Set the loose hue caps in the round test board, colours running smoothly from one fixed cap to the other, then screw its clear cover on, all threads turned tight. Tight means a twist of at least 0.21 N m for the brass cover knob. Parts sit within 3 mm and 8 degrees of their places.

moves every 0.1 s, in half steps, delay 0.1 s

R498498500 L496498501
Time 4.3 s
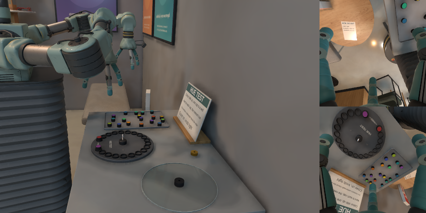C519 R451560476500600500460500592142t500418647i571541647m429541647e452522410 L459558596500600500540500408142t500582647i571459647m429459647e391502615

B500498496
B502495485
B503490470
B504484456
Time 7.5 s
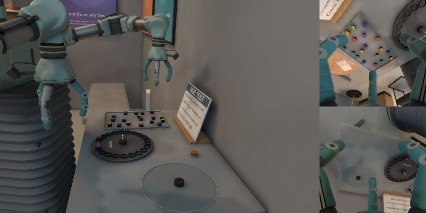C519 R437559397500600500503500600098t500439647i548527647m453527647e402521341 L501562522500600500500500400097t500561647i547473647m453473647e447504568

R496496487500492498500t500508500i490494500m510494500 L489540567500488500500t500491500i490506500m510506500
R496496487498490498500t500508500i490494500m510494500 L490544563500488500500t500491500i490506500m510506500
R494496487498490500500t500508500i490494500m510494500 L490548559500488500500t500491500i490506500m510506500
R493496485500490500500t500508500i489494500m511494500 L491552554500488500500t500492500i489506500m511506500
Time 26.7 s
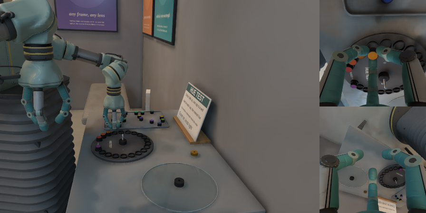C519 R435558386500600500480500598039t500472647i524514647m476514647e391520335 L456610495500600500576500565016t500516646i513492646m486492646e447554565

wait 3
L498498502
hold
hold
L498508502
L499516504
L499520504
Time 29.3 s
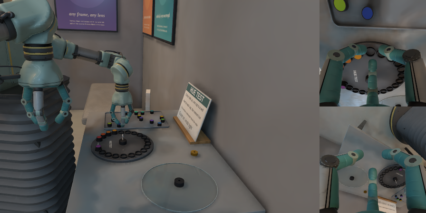C519 R435558386500600500480500598039t500472647i524514647m476514647e391520335 L467607506500600500571500570027t500522646i518489646m482489646e444549574

L587496591500476500500
L587496591500474498500
L585498591500474498500
L586498589500474498500
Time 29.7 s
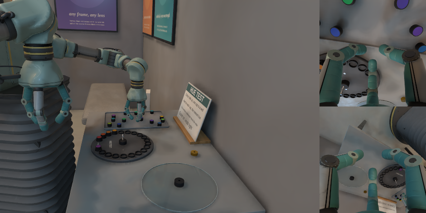C519 R435558386500600500480500598039t500472647i524514647m476514647e391520335 L483607522499600500560500580027t500522647i518489646m481489647e441547579

L586498589500474498500
L584498589502474500500
L580500586502474500500
L574502578500476498500
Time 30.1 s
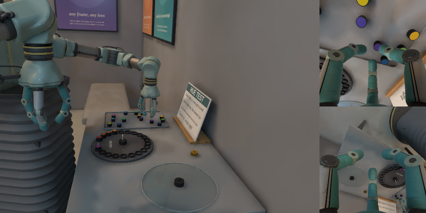C519 R435558386500600500480500598039t500472647i524514647m476514647e391520335 L498607537499600500547501588027t500522647i518489646m481489647e442545579

L562506566500478498500
L548512553502480498500
L530516533502482498500
L518516519502486498500
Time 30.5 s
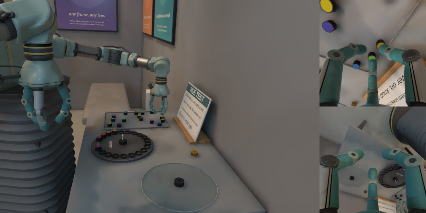C519 R435558387500600500480500598039t500472647i524514647m476514647e391520335 L508609548500600500535500593027t500522647i518489646m481489647e444545576

L508512509
L503504504500496500500
hold
hold
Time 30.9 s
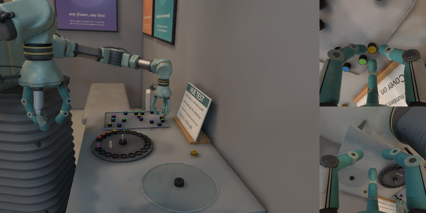C519 R435558386500600500480500598039t500472647i524514647m476514647e391520335 L510611549500600500531500595027t500522647i518489646m481489647e444546575

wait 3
L498496498
hold
hold
L496508499
L496520499
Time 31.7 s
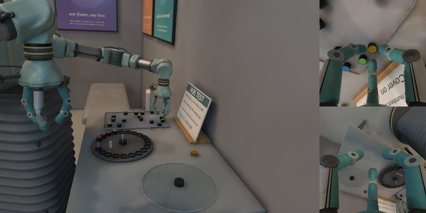C519 R435558386500600500480500598039t500472647i524514647m476514647e391520335 L510611549500600500531500595027t500522647i518489646m481489647e444546575

L496526499
L498522500t500495500i498502501m503502500
L498514500t500494500i497502501m504503500
L498508500t500494500
